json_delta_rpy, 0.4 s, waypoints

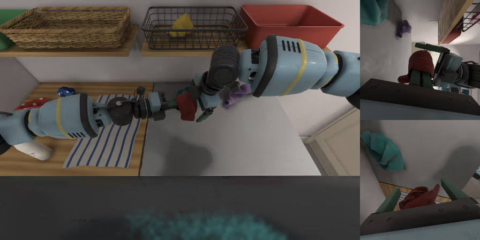R 481 -56 185, 22 25 -94, -91 -29 -29, 104. L 474 -10 208, 34 -92 -17, -22 -26 94, 4. Base. Head 0 54. Camera 129 0 577, 59 0 -81, 0 -100 0

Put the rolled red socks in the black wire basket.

{"right": {"position": {"x": -7.4, "y": 24.1, "z": -0.2}}, "left": {"position": {"x": -0.1, "y": -0.7, "z": 1.0}, "rotation": {"roll": 0.0, "pitch": 0.1, "yaw": 0.0}, "grip": 0.00}, "base": {"forward": 0.0, "left": 0.3, "turn_left": 0.0}}
